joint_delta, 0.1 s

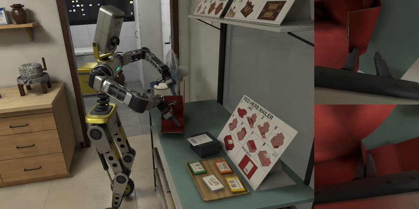R joints 71 33 -104 107 27 -70 -87, 492 -102 33, 62 0 -78, -1 -100 0, 2. L joints 93 59 -110 116 74 -42 68, 465 169 121, 38 -38 -84, -1 91 -42, 40. Torso joints 463. Base. Camera 511 -1474 754, -10 92 -39, 99 9 -6

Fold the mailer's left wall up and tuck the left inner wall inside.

R494499495499481504507498 L477469513524371496631520 B500500500
